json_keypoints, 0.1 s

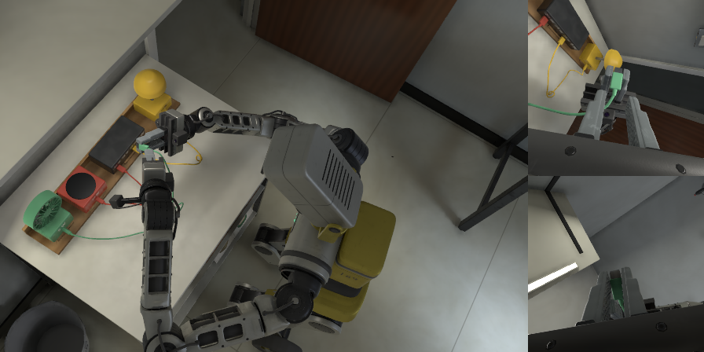R 537 -2 345, 41 82 40, -16 50 -85, 15. L 493 42 380, 50 -71 -50, 16 -49 85, 26. Base. Camera 167 491 1516, 5 -42 -91, -93 -36 12
{"right": {"points": [487.6, -100.9, 296.8, 539.7, -11.1, 359.4, 534.0, 6.1, 329.8]}, "left": {"points": [433.0, 126.9, 440.0, 496.6, 30.9, 399.4, 489.4, 53.4, 360.4]}, "base": [0.0, 0.0, 0.000]}

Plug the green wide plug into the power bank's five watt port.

{"right": {"points": [487.6, -101.0, 296.9, 538.6, -7.5, 353.1, 535.3, 2.4, 336.1]}, "left": {"points": [448.5, 120.0, 434.0, 505.4, 20.7, 391.5, 497.8, 43.4, 352.7]}}
